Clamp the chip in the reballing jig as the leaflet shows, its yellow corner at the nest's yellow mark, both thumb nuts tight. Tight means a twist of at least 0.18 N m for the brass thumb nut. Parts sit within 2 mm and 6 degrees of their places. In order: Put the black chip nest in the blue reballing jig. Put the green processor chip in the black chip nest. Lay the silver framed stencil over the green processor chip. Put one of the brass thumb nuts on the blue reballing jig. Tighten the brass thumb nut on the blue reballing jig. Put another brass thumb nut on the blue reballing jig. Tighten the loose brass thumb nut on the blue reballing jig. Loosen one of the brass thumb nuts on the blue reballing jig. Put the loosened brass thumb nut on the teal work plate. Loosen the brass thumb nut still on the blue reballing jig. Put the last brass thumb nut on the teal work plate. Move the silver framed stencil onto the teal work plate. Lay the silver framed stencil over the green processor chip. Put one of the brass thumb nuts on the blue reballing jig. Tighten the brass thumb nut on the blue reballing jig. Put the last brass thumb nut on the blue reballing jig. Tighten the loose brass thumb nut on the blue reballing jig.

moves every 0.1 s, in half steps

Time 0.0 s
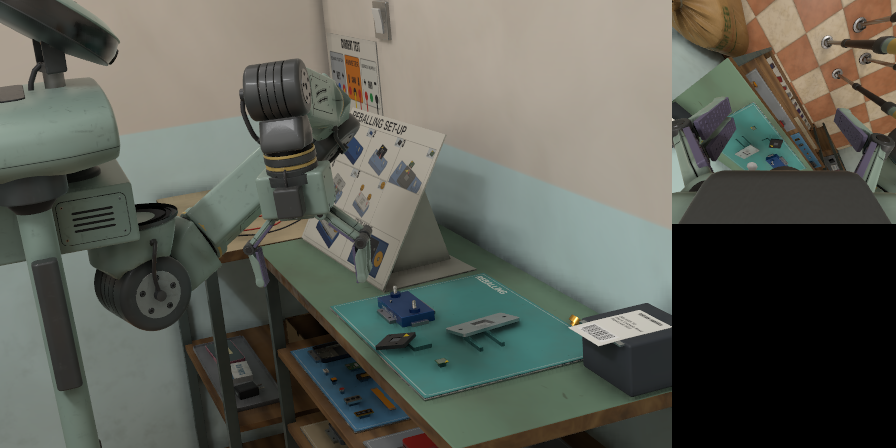C515 R482597559506600504402505521120e487564642

R500500500500500500460
R502502508499500498460
R508502521498502497460
R515508545494506490460
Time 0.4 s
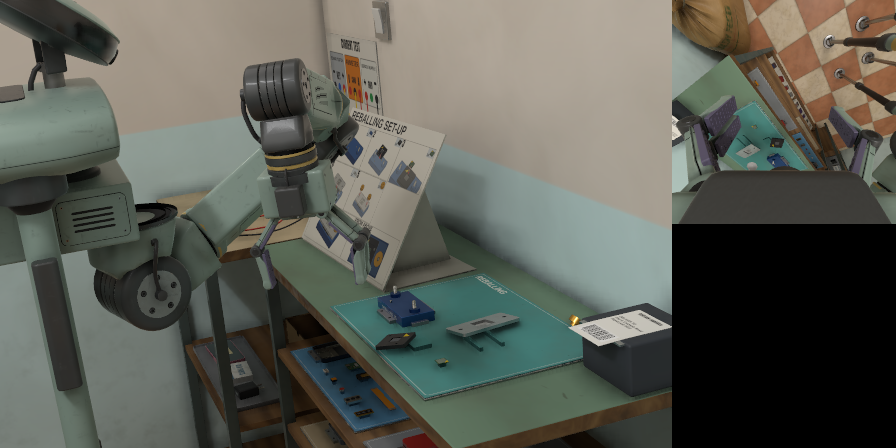C515 R483598562508600503403507522106e486565645

R525514569488508479460e469550588
R533522590485510467461e433552619
R539528605488510456500e396554639
R540534611497510455500e364544632
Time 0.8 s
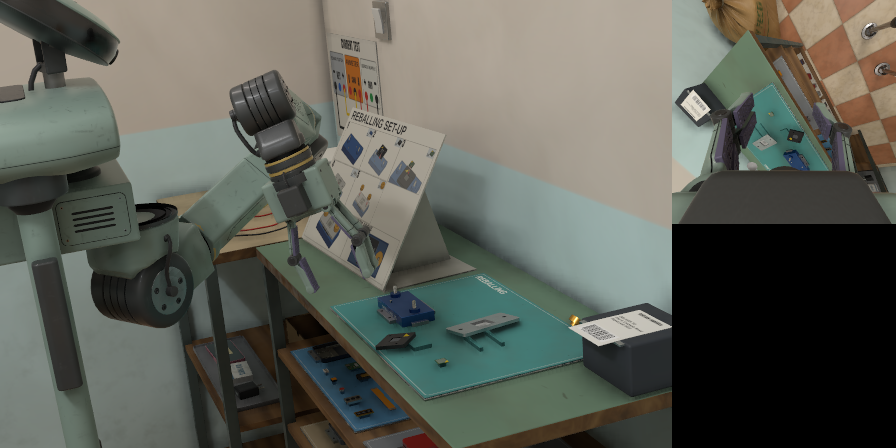C515 R490603582534594492410535527070e473576668

R541542615510510466500e353532609
R539550616519510482500e372536578
R537556613522508498500e410544549
R537564609518508515500e419534536
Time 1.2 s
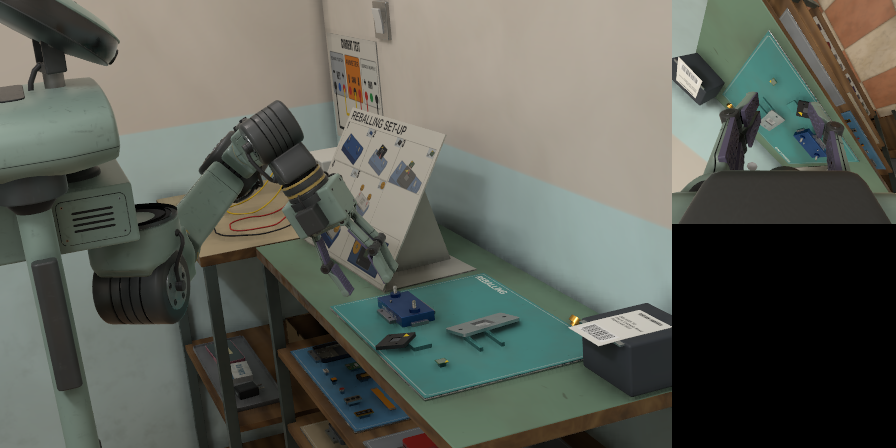C515 R499614606542591500416539539063e447586687

R533572602511510531500e442540528
R524572583499512538500e467552519
R517568560488512535500
R510556536488508526500
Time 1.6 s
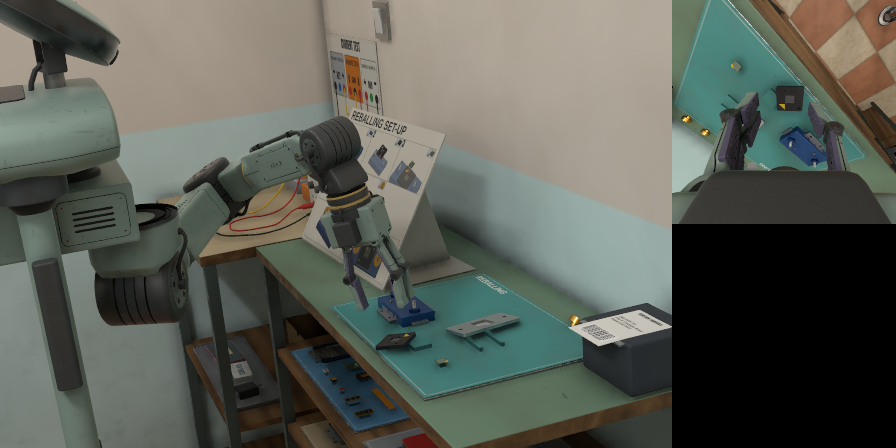C515 R504629623519598494413520546063e437597692

R504540519493504516500
R501524506
hold
R502502499500500500500
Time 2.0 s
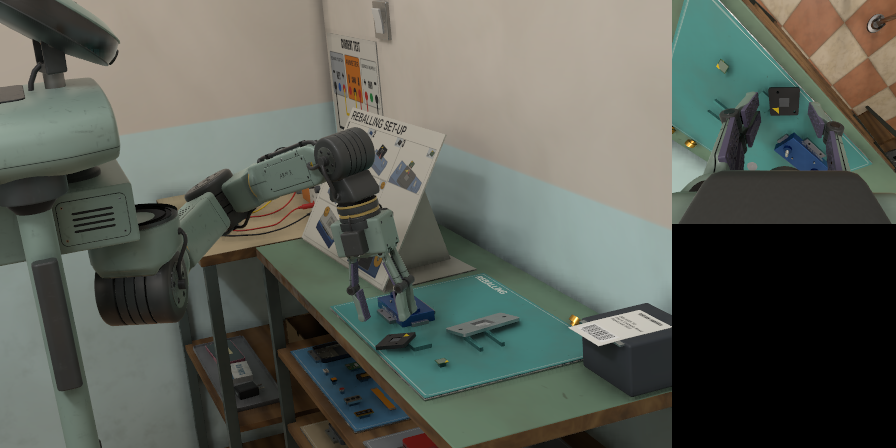C515 R504633624514599492413516546063e437602692

hold
R500500500
hold
hold
R500500500500498500500
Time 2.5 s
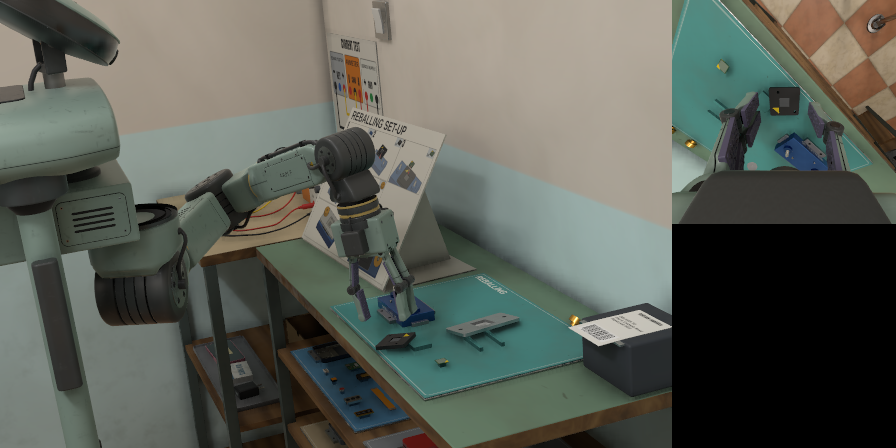C515 R504633624514599492413516546063e437602692

R501496502498488501500
R501494502496476500500
R501496502492452502500e488480500
R502502503490428503500
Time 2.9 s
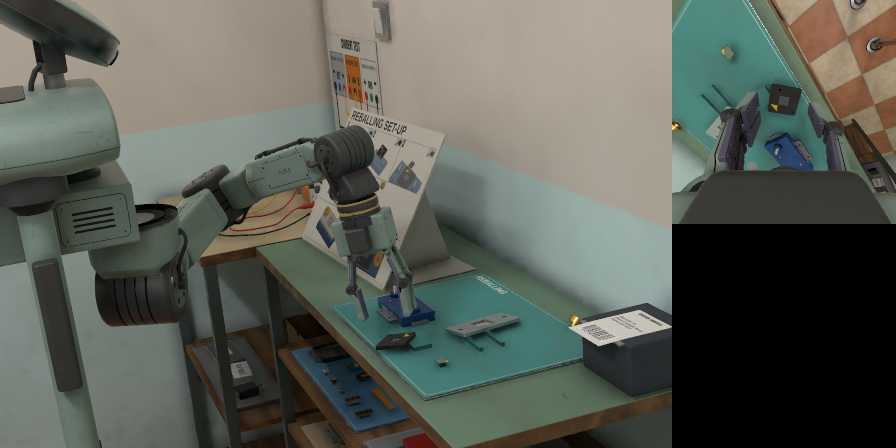C515 R504633624515599492406517528063e436600692

R503506505486408504500
R503510505481396504500e478480502
R503514505480392505500e477474500
R502516503481394504500e477474500
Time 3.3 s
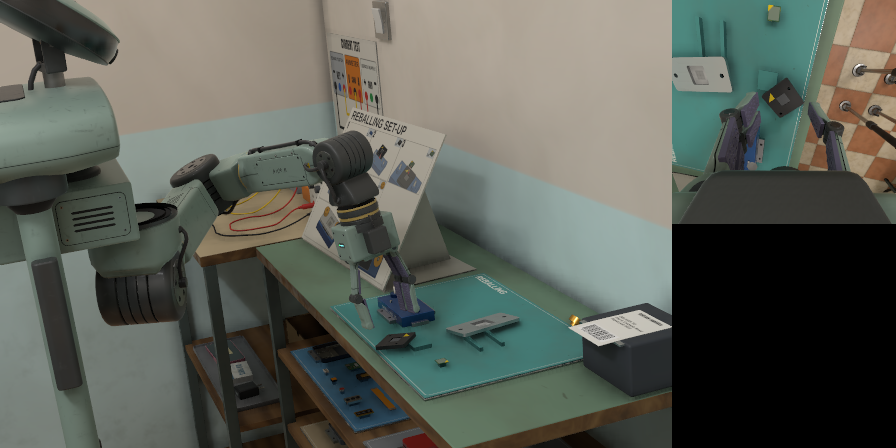C515 R505635626518598492417511446063e432595692

R502516503483408503500e483484499
R502514503486426504500e487490501
R502514503489448502500e490492499
R501512502494468501500
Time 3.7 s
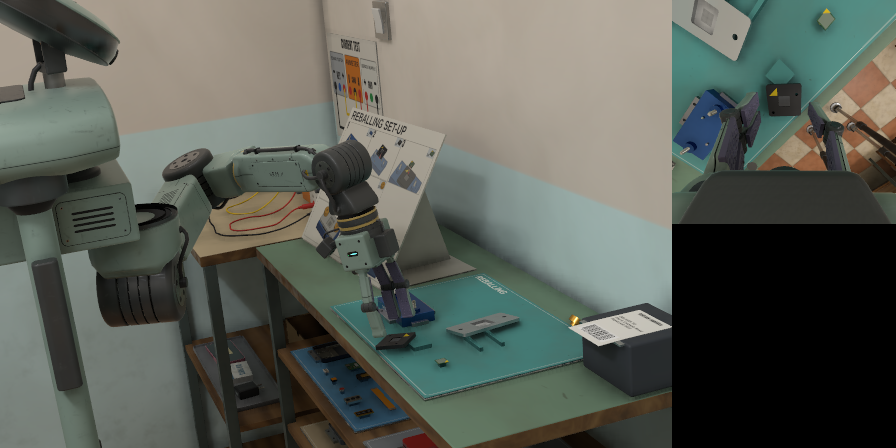C515 R505639626519598493452503412063e429592692

R500506500
hold
R500500500500500500500
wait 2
R500494500502510499500
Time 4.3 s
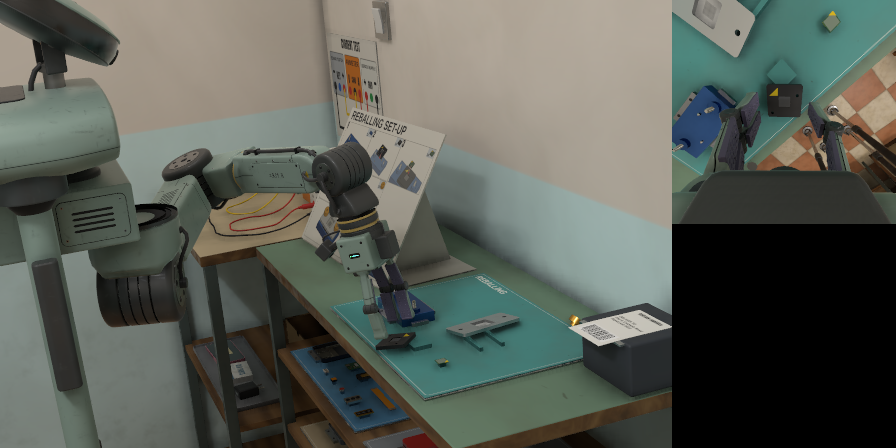C515 R505639626519598493455502411063e429592692

R500488500504524500500
R500488500508546498500
R502490499512570497500e513516502
R502494499517590497500e517518501
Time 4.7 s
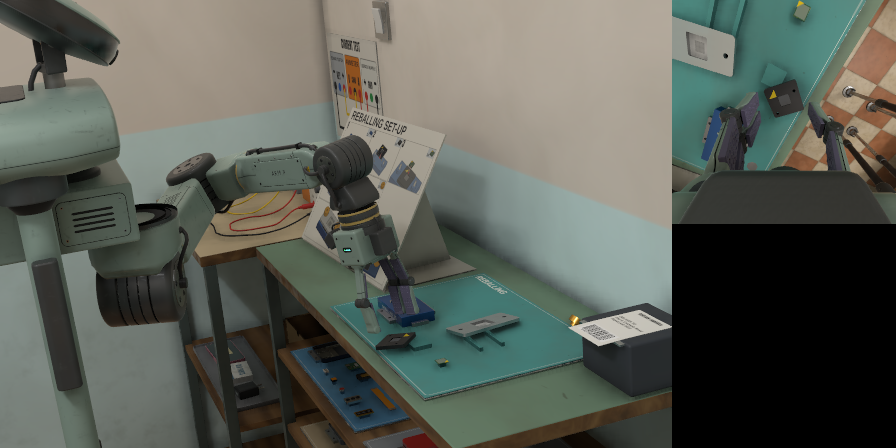C515 R505636626518598492423509437063e430594693

R502496499519604496500
R502500499519610493500e519530500
R503504501518606494500
R500508500516594495500e515522498
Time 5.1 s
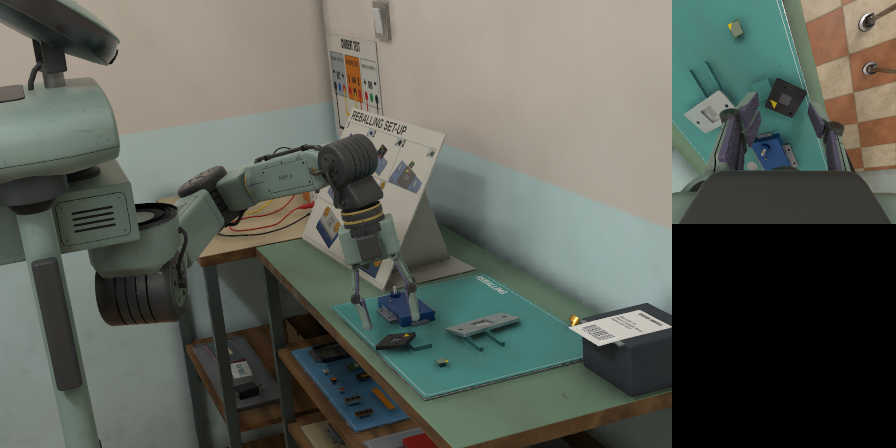C515 R506636626516598492401516504063e434601693

R502510499512574497500e510518501
R500512500508552498500e506514499
R500512500503530498500e502512499
R500508500502512499500e502506499
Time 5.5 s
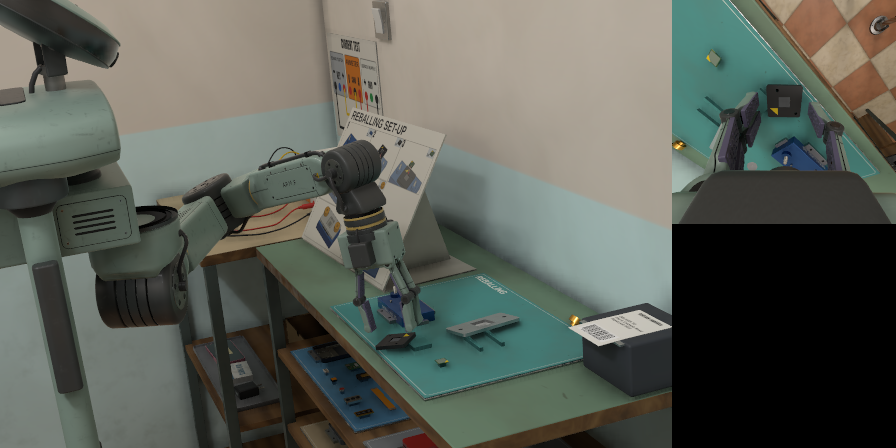C515 R506639626514599492412517544063e436604693

Re502500499
hold
hold
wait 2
R501502502
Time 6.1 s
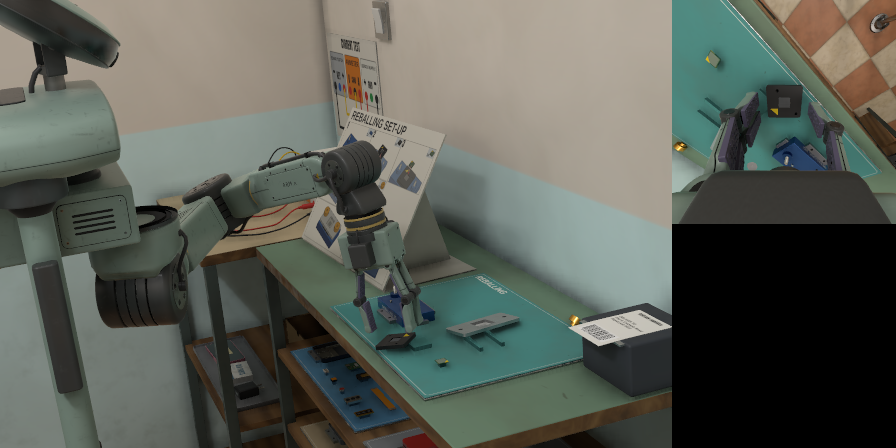C515 R506639626514599492412517545063e436604693

R502506503501500497500
R503508505
R503510505501500497500
R504510507501498497500
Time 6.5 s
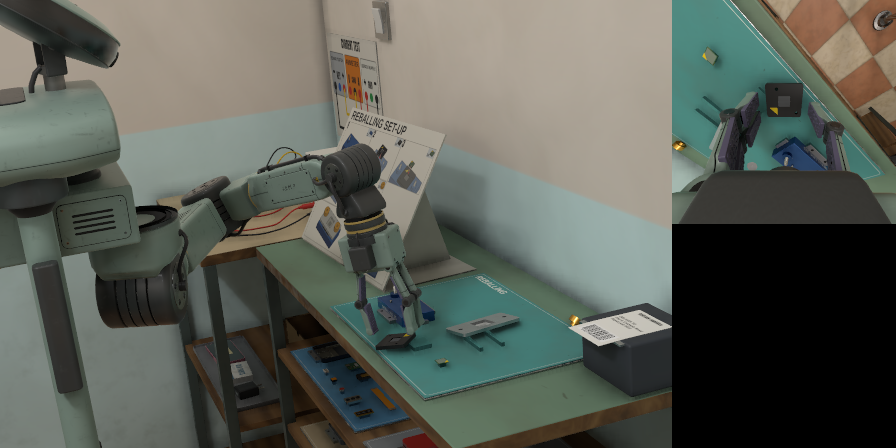C515 R506640627516598492412518545063e435605693

R503510505
R502510503502500499500
R503510501
R502510499
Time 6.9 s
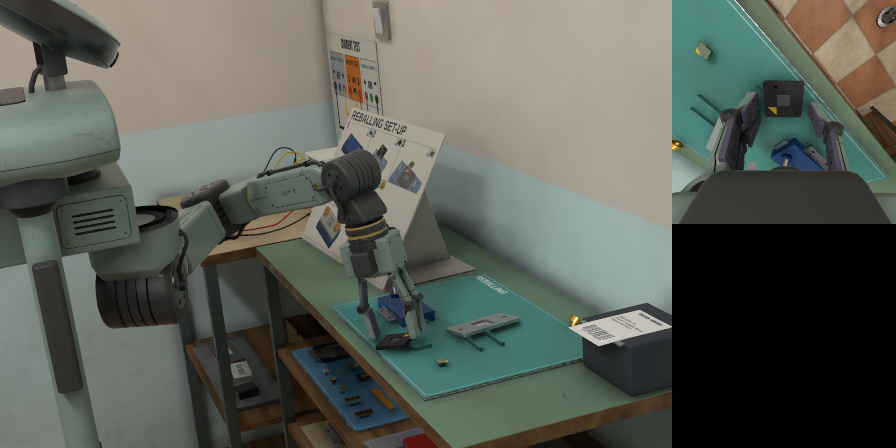C515 R507643628517598493412518545063e434607693

R501510497
hold
R500502500
R500500500
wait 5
R500500500500500500484
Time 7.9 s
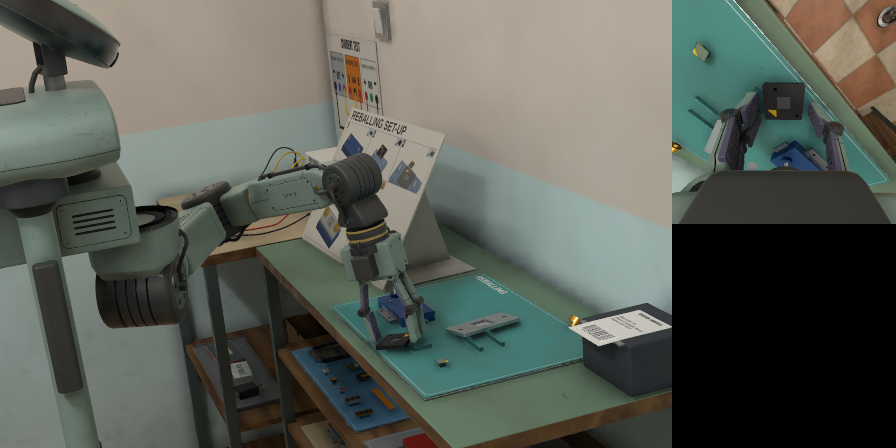C515 R507644628517598493412518545063e434607693

hold
hold
hold
hold
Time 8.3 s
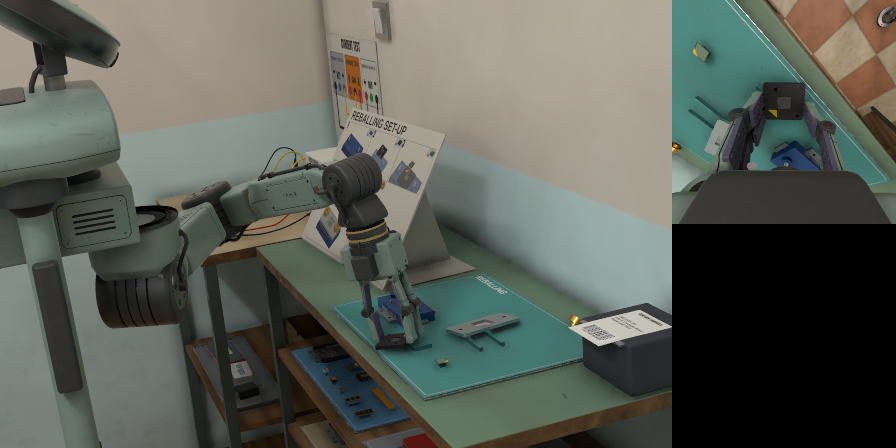C515 R507644628517598493412518545050e435607693

hold
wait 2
R500492500
R500484500
R500474500
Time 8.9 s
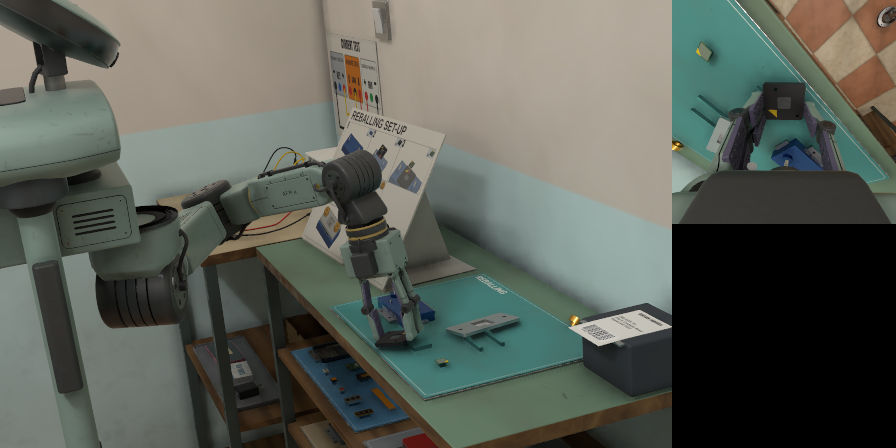C515 R507642628517598493412518545050e435606693

R500468504500498500500
R504462523498484504500
R507462547496468509500
R511468573498450515500e474442499
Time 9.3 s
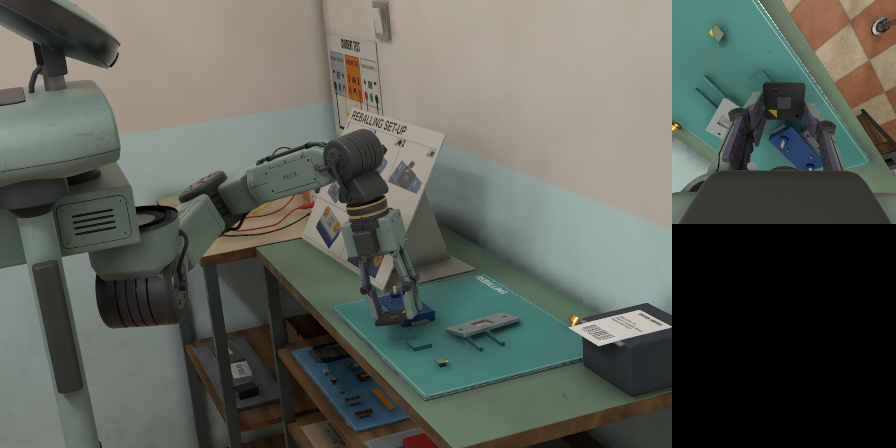C515 R508635633515599494407516534050e434602693

R515476591499436517500e466420494
R515484600501432518500e475438494
R514496594502436515500e490466494
R510510575503446512500
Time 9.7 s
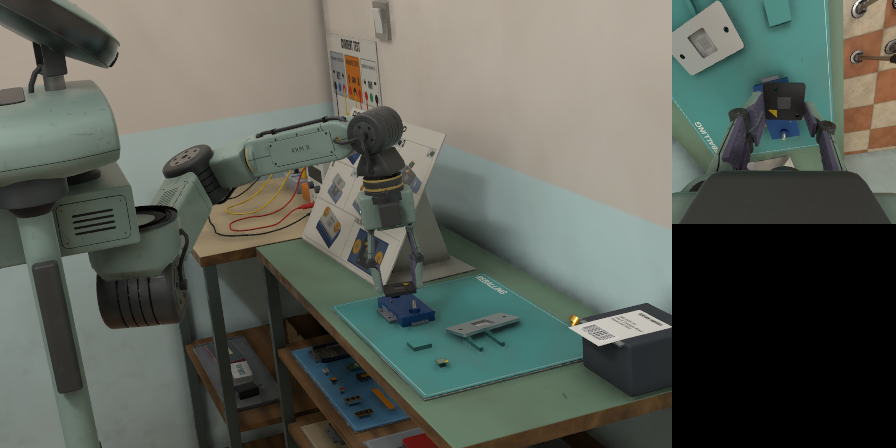C515 R511631653504600498401503487050e429590692

R507518554505462509500
R505522527505482504500
R502520508503494501500
R500514500
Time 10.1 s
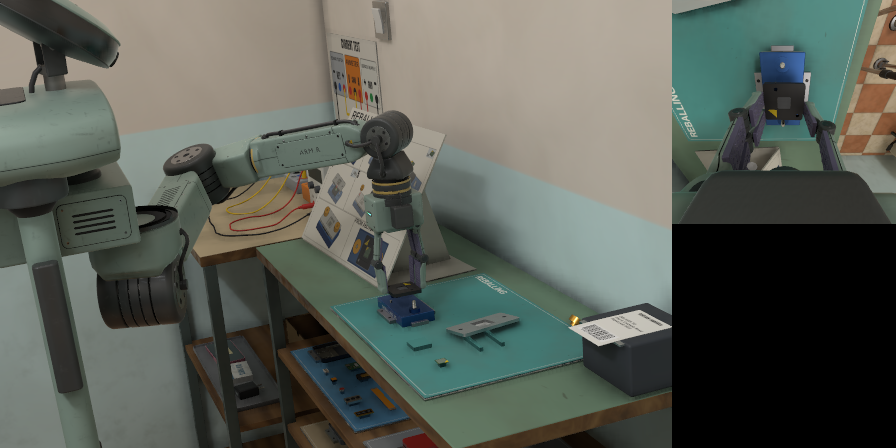C515 R512635660500600500405500469050e429590692

R499508498
hold
R500502500
hold
hold
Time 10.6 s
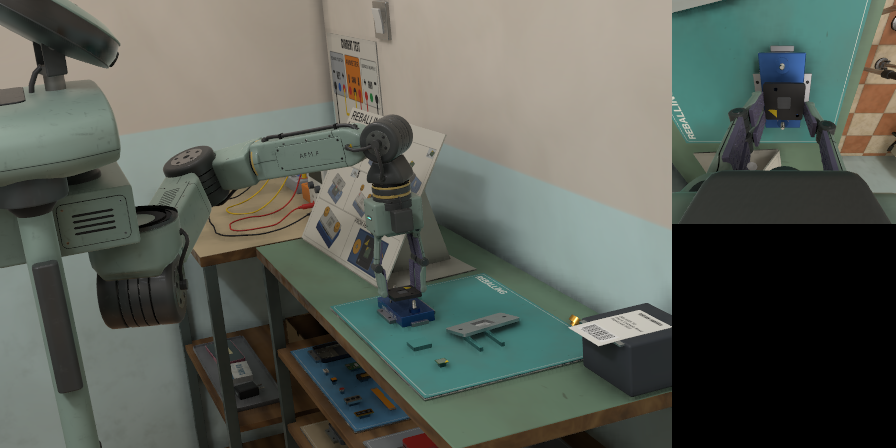C515 R512637660500600500405500469050e429591692

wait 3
R500502500
R503508501
R503512501
R503512501500498500500
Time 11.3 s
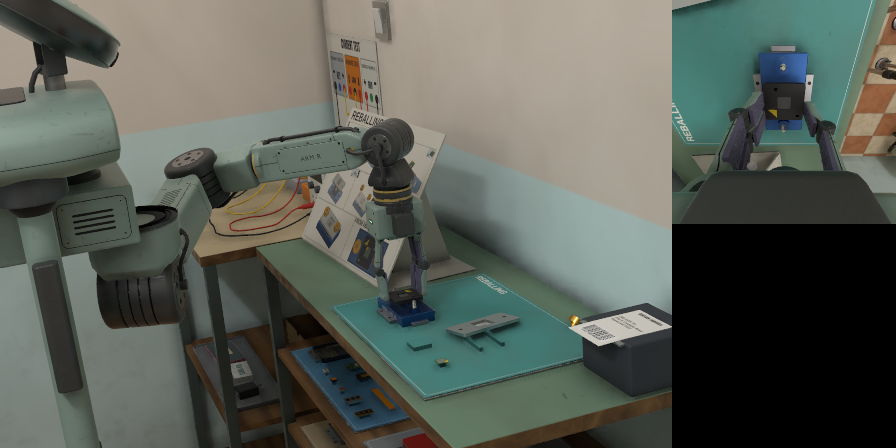C515 R512638660500600500405500469050e429592692

R501510502
R500510500
R500510500
R500510500e496498500
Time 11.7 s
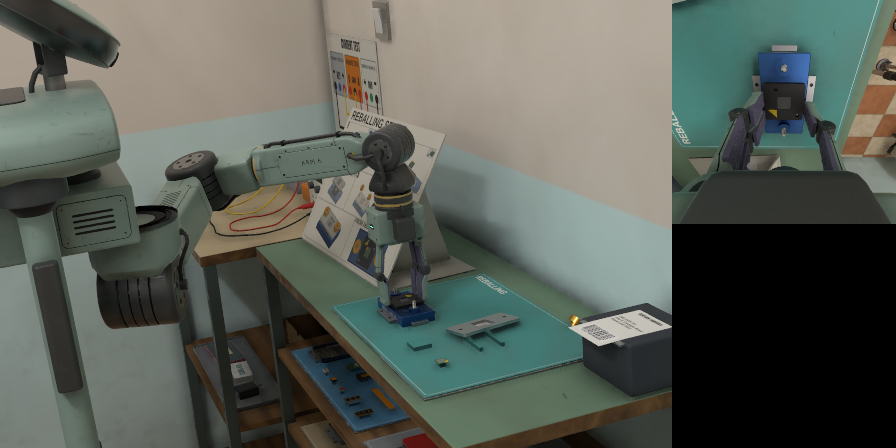C515 R513640660500600500405500469050e429593692

hold
R500500500e503506501
Re501508502
hold
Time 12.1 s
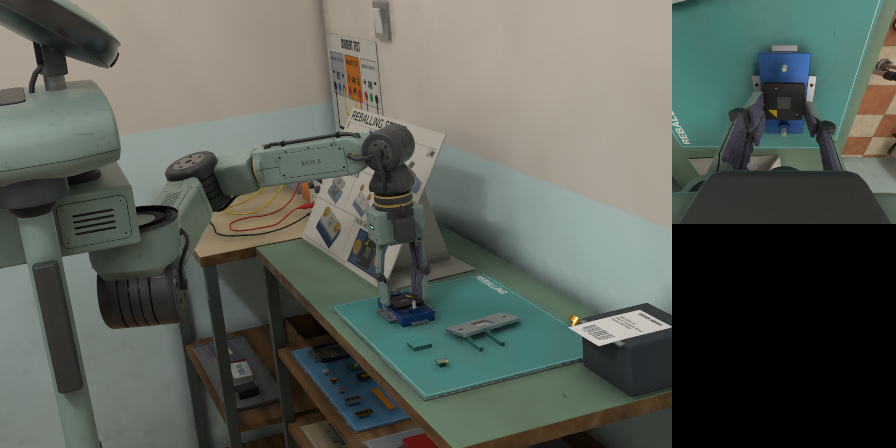C515 R513640660500600500405500469050e429593692

hold
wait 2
R500500500500500500508
hold
hold
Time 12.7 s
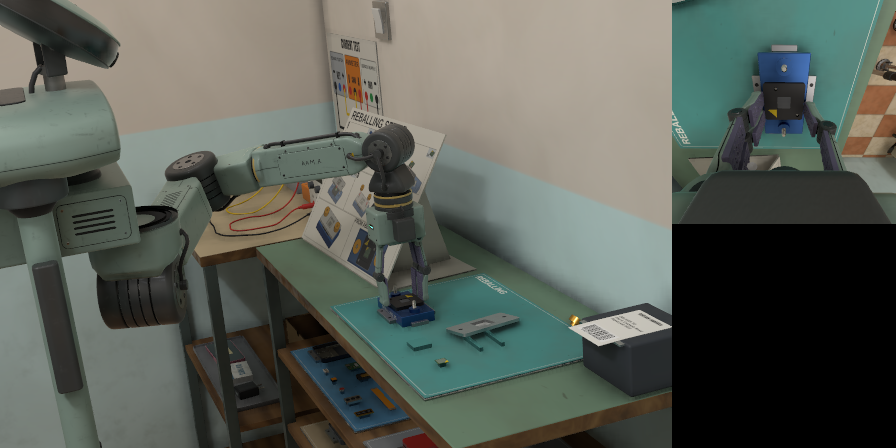C515 R513640660500600500405500469054e429593692

hold
hold
hold
R500492500
R500482500
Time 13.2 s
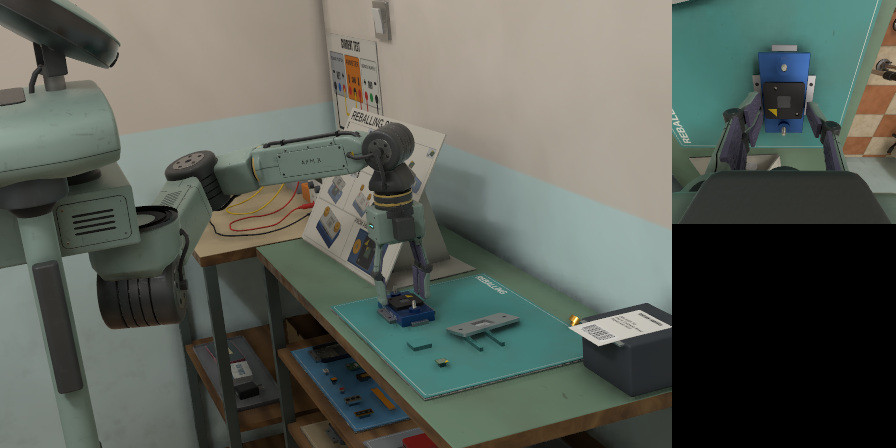C515 R513639660500600500405500469058e429593692

R500472500
R501468497501500497471
R506466490509500483500
R508466479519502465500
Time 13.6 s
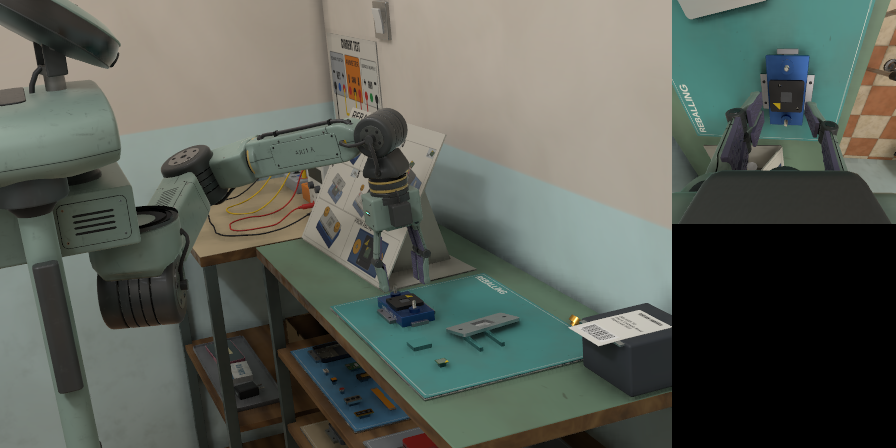C515 R513632659509600505405510469051e428590692

R514472464527502447500e447488501
R520480448530502433500
R524486427524504435500
R528488406513508443500
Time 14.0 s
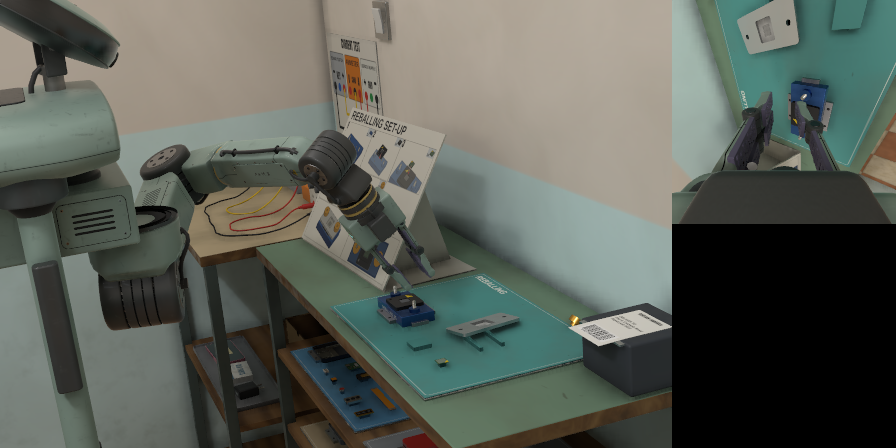C515 R517628648547586521417551476029e420590692

R529496392497510464500e547506497
R530504382486512485500e579498492
R531512379481512500500e601500486
R530518382480512510500e610498477
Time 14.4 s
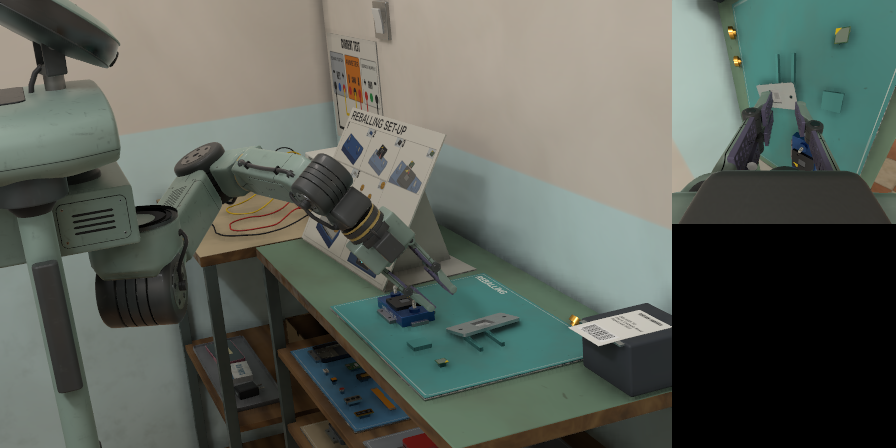C515 R524629621560579510424561478029e435590691

R525524394482508529500
R519528410485506553500
R513530425490506569500
R509530441494504571500
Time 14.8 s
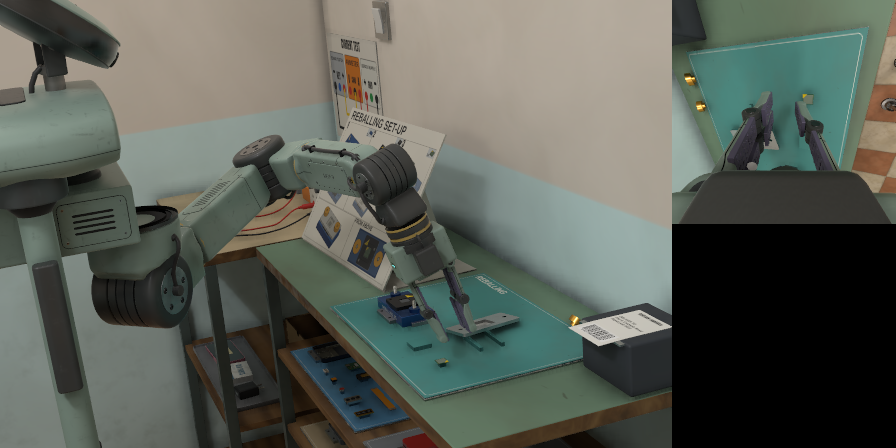C515 R528635603525597500406524477029e461587680

R504528460497502558500
R500528477500502539500e557506459
R498524489501502521500e527504479
R501516497500500504500
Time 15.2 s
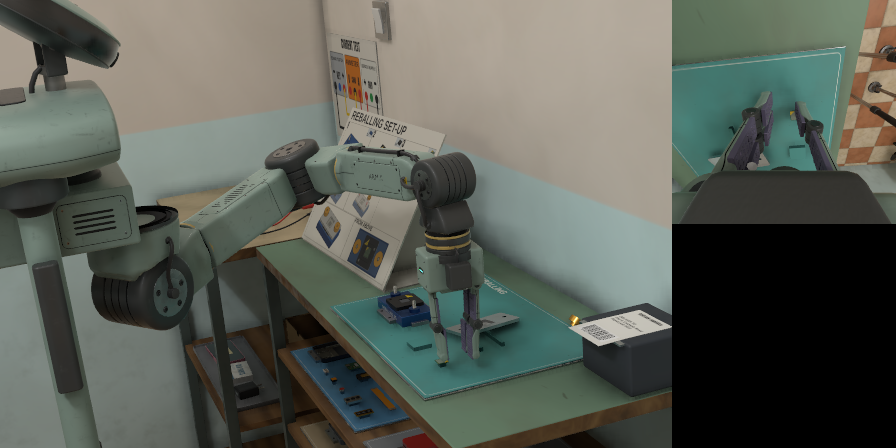C515 R528640598500600500402500478029e475588671

R501510502
hold
hold
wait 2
R500494500
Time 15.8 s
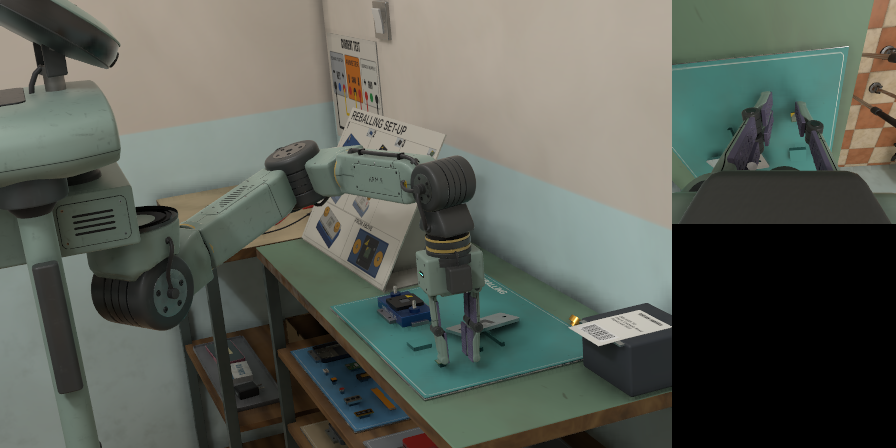C515 R528642598500600500402500478029e475589671

R498488501
R486484511500492500500
R472488519500486500500
R472498519500488500500
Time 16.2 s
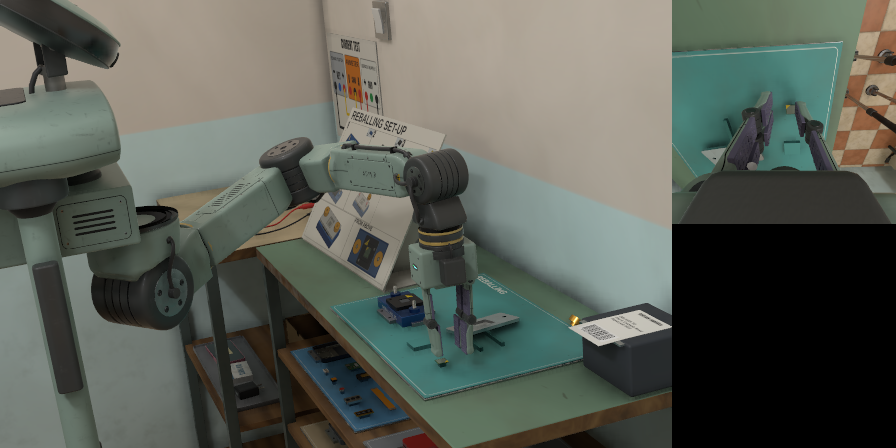C515 R525639600500600500404500473029e472588673

R482506513
R492506507501498502500
hold
hold
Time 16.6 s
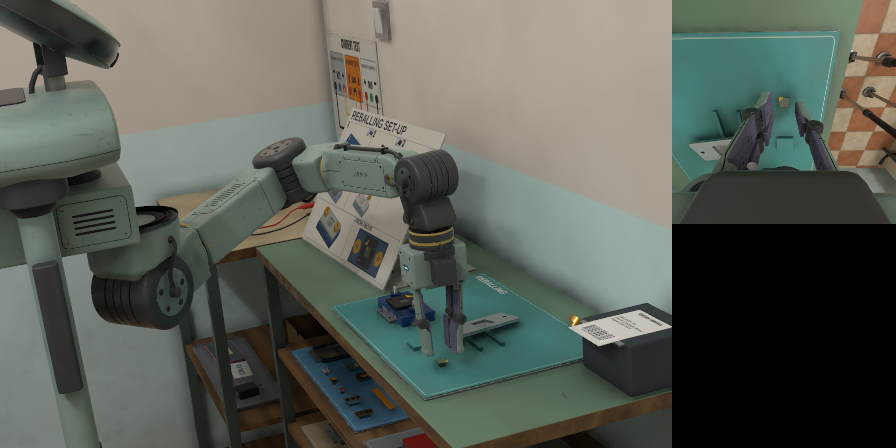C515 R523640602500600500405500470029e470588675

hold
hold
R499512498
R499522498
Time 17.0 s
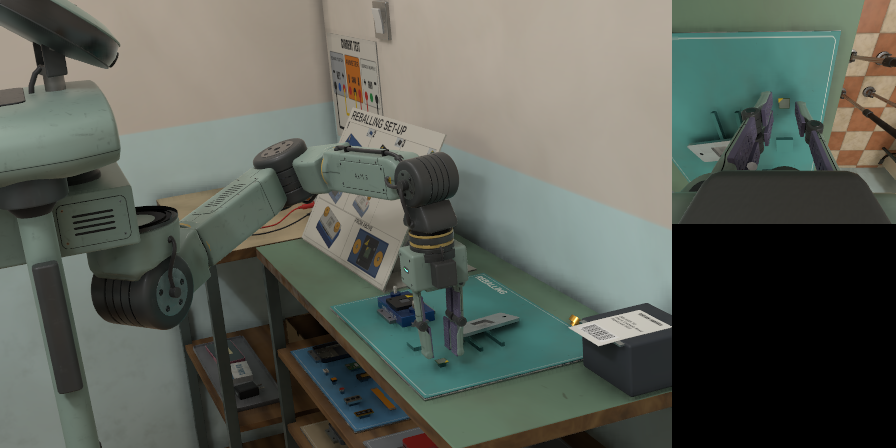C515 R522641602500600500405500470029e470588675

R500522500
R500514500e498502504
R500510500e498498501
R500506500
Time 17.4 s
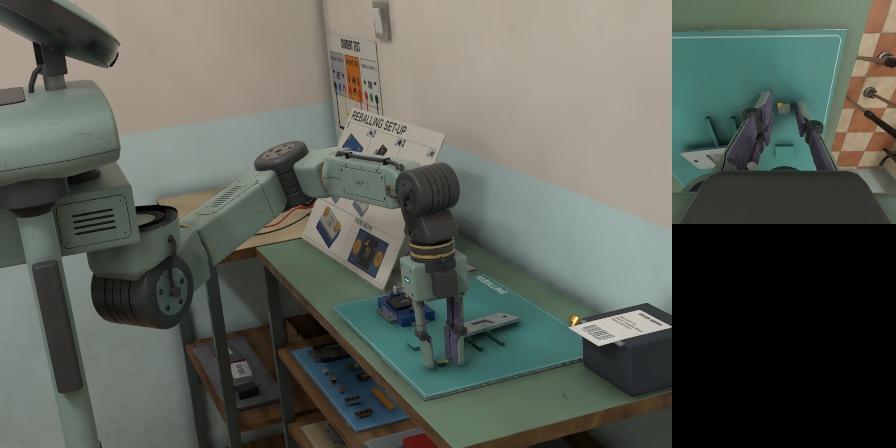C515 R523644602500600500405500470029e470589675

hold
R500500500499500498485
hold
hold
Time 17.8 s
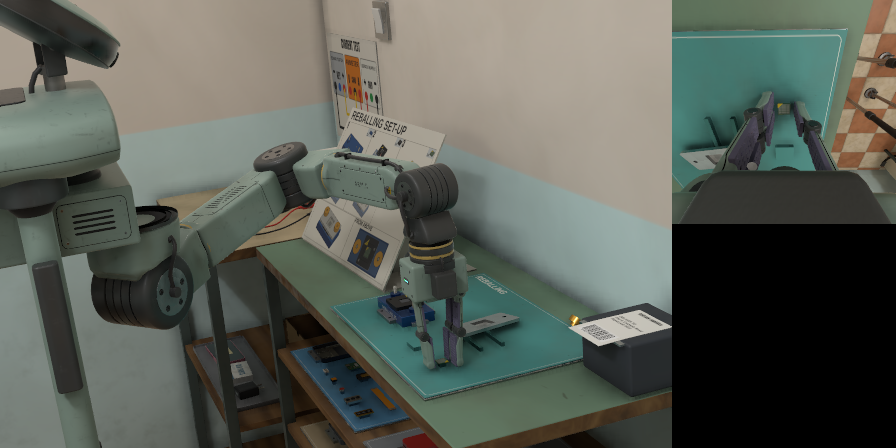C515 R522645602501600500405501470022e470590675

hold
hold
hold
hold
hold
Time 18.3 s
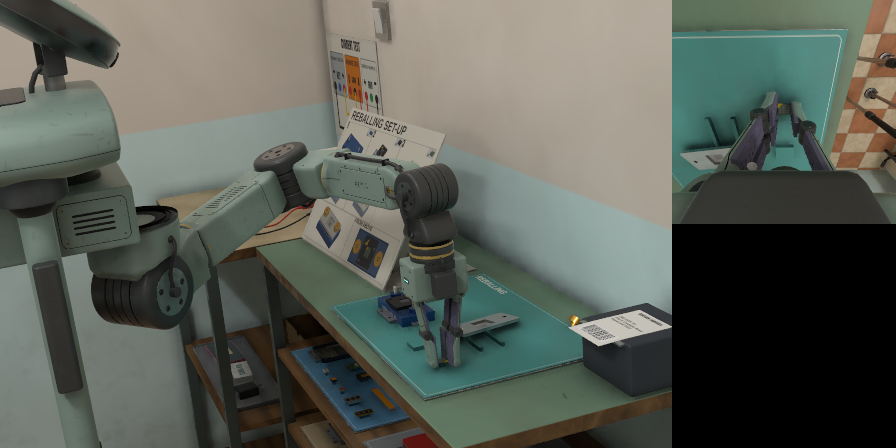C515 R523645602501600500405501470016e470590675

R500484500
R499468503500498500500
R496464521501484502500
R493470539499466503500
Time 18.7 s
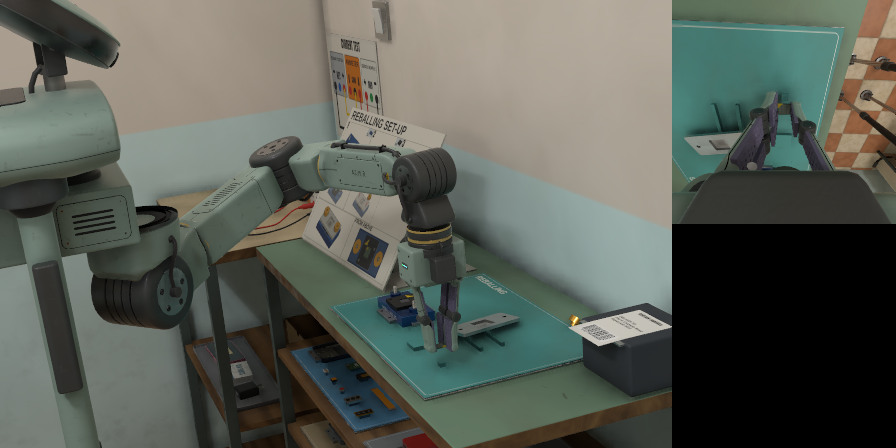C515 R522639605500600500407500462016e468587676

R490476562498450501500e446478527
R486480578500438500500e433478533
R485484588500430500500e428478531
R485486588500426500500
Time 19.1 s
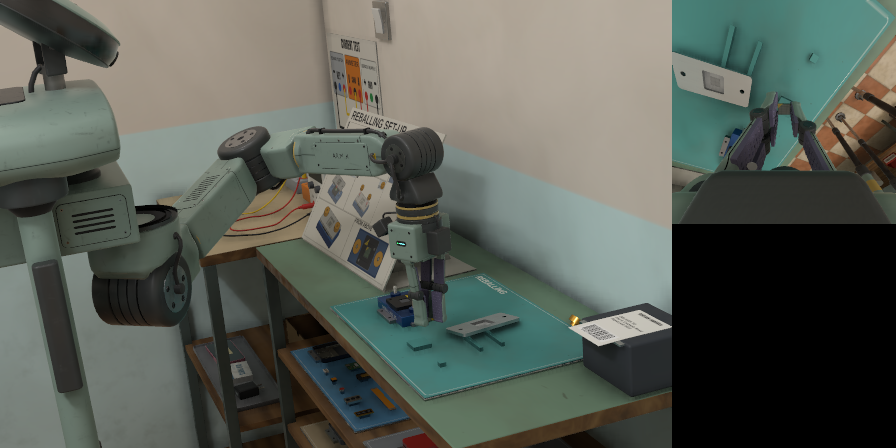C515 R519635622500600499435500424016e455583682

R485488588501426502500
R485490588501426502500e432486519
R484494591500424500500e434484514
R484496591500426500500e434482511
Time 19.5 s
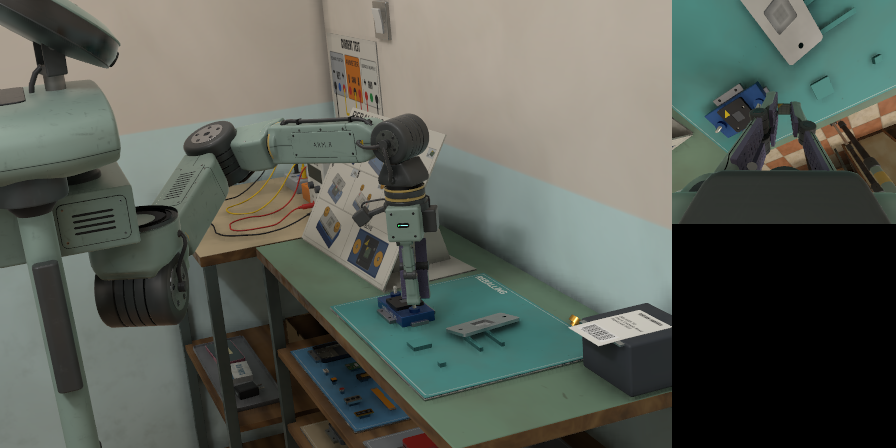C515 R516633641500600499485499401016e440580687

R486498585501430502500e446484507
R488502577501436502500e454488504
R489508560502452499500
R493514544502466499500
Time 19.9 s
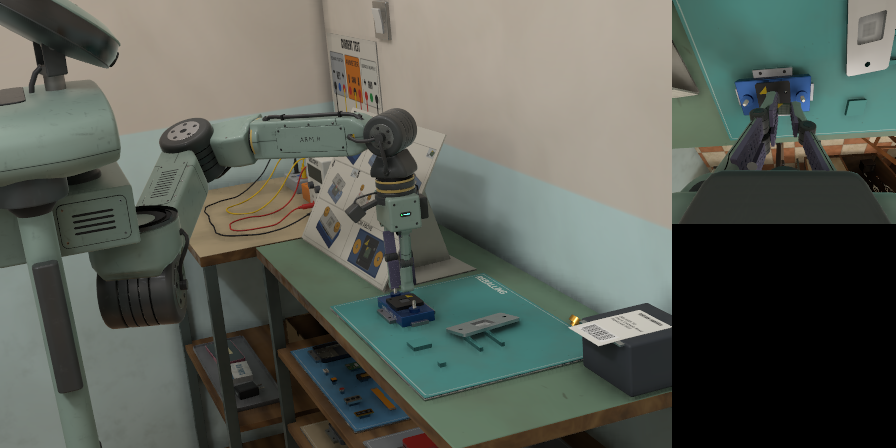C515 R514634656500600499527499404016e430578688

R497518523501482502500
R500518507
R500514500
R499510498
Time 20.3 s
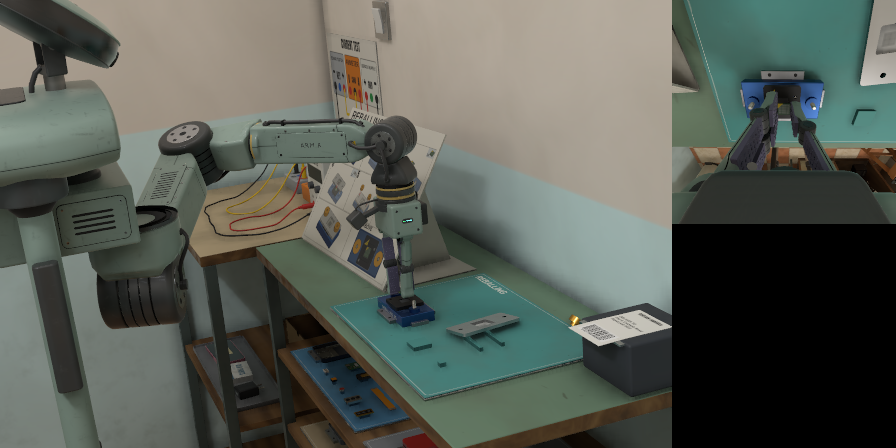C515 R513637658499600500532500405016e429579689

R499506498
hold
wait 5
R500504504
R500506507
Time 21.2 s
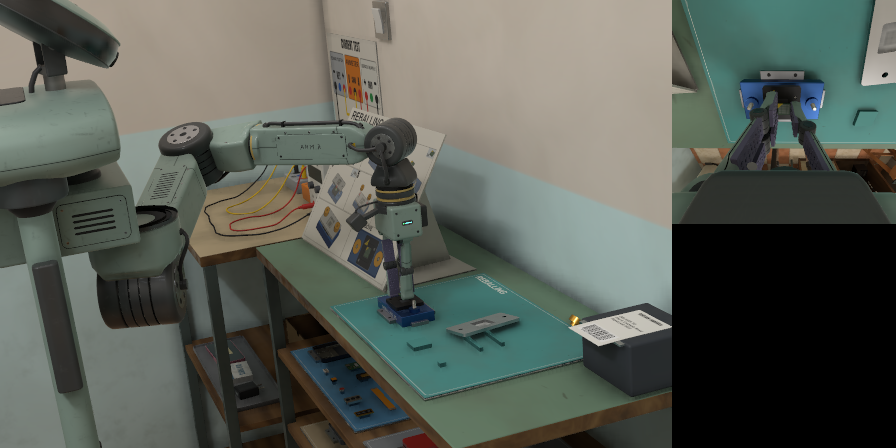C515 R513638658499600500531500405016e429580689

R500508504499500498500
R500506500
R500504500
hold
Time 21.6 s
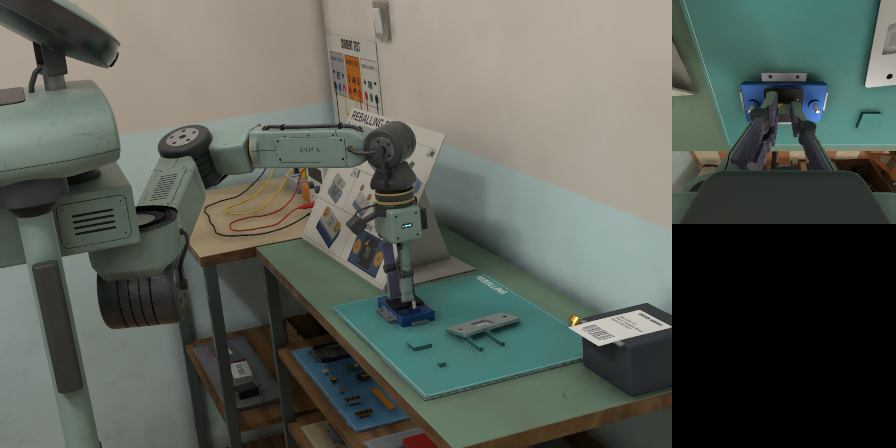C515 R513639658500600499531499405016e428581689

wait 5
R498498501
hold
hold
R499502498
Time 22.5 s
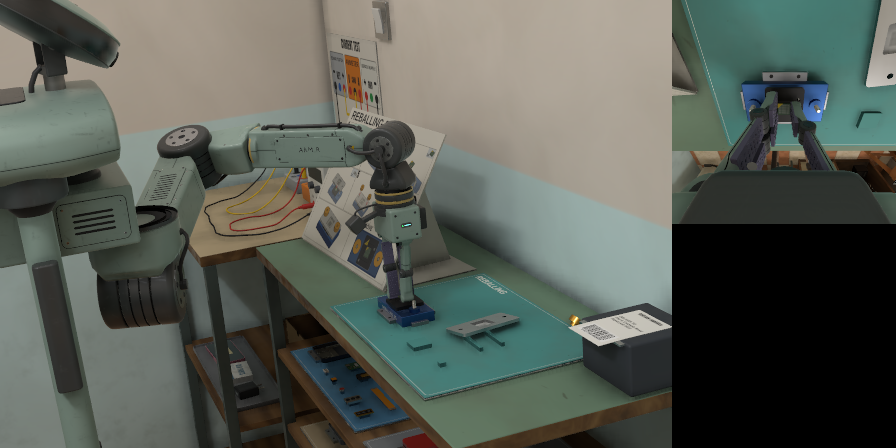C515 R513639658500600499531499405016e428581689

hold
hold
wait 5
R500500500500500500506
hold
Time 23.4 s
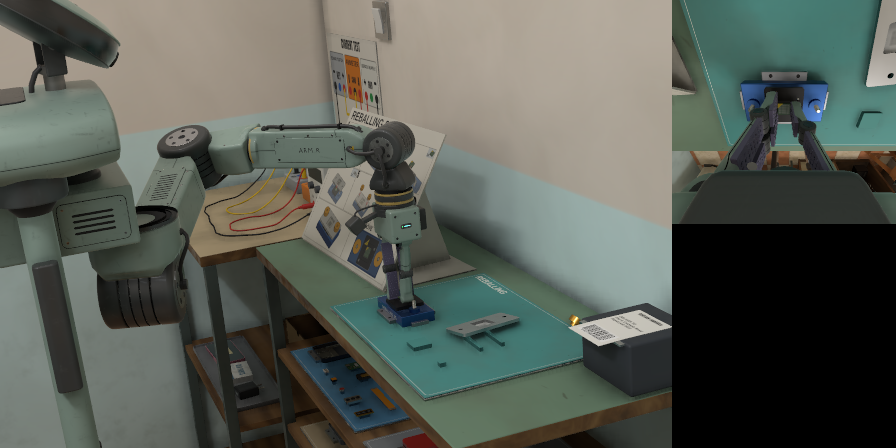C515 R513639658500600499531499405016e428581689

hold
hold
hold
hold
R500494500
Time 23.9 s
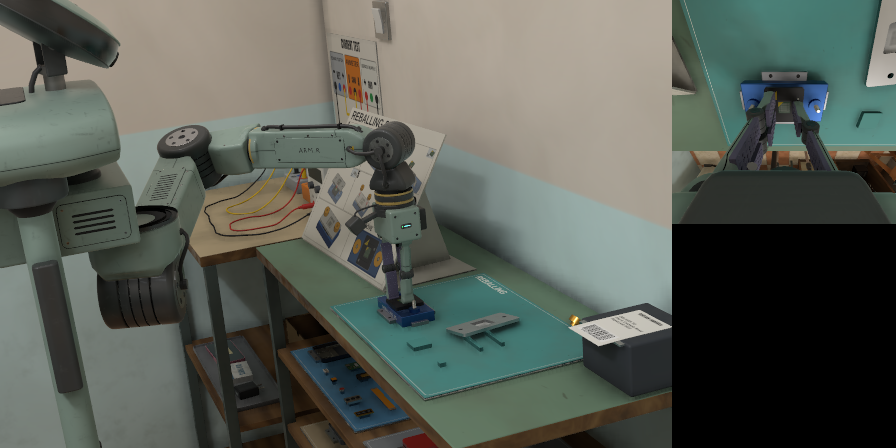C515 R513639658500600499531499405022e428581689

R500486500
R500478500e499482494
R503474501502500496540
R508474498511498479540e477494500
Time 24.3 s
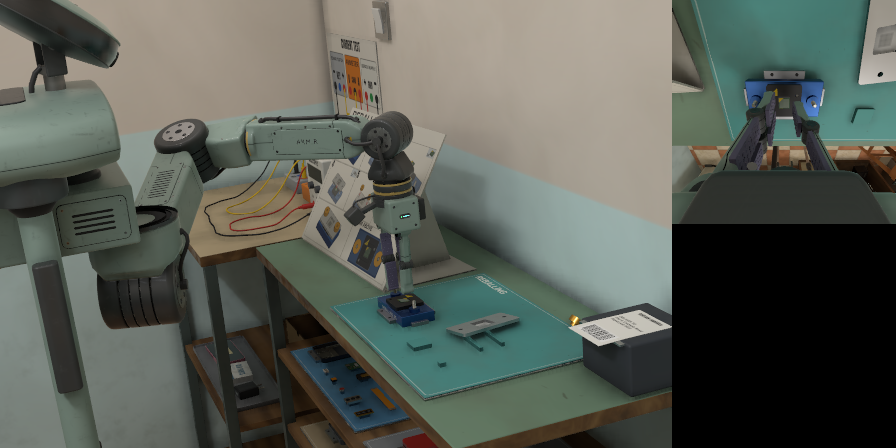C515 R513634658503600501532500405024e427578689

R516478493522498459540e459520510
R529482485532496437540e442526511
R540486476535494421534
R556492457524494427500
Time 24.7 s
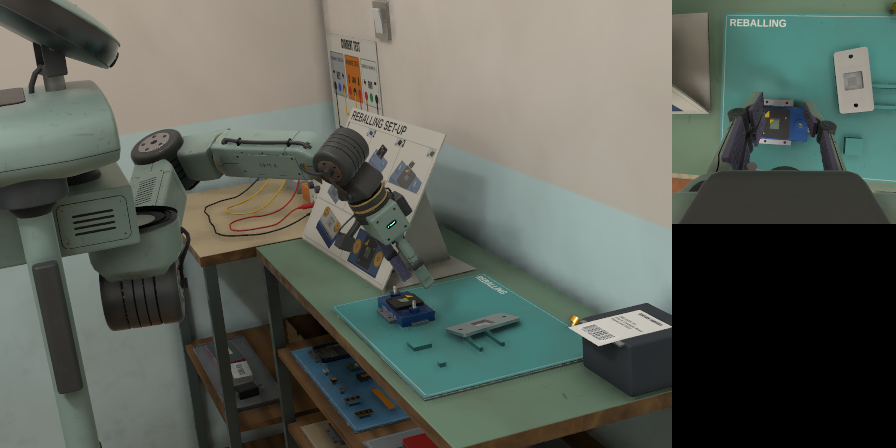C515 R520631654547585523537505407055e417582690

R572500441507496445500
R583512432487496475500e581520503
R579522434472496507500e606516495
R562526447462496541500e615506483
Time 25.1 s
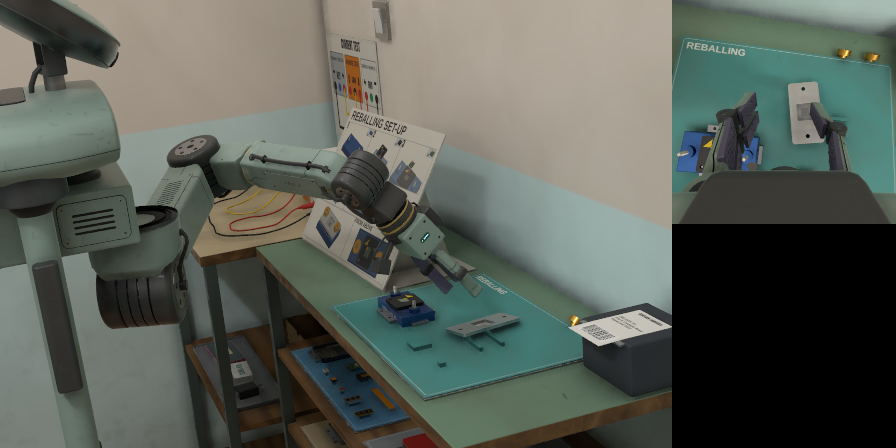C515 R535633642558580518540492409068e432586690

R541528459457500568500
R524520470460502570500
R514518477468504559500
R506516487480502537500
